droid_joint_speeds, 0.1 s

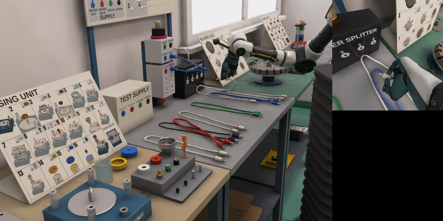R joints 14 38 98 17 -94 100, 468 -485 75, 30 28 -91, -2 -95 -30, 1, tips 17 35 106, 19 58 108, 7 45 63, -10 42 56, -22 42 51. Torso joints 335. Base. Camera 659 1238 548, 5 -94 -34, -100 -4 -4

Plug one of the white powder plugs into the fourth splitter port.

[0.35, -0.20, -0.52, -0.47, -0.13, 0.95, 1.00, 0.000, 0.000, 0.000, 0.000, 0.000, 0.000, 0.000, 0.000, 0.000, 0.000, 0.000, 0.000, 0.000, 0.000, 0.000, 0.000, 0.000, 0.000, 0.00]
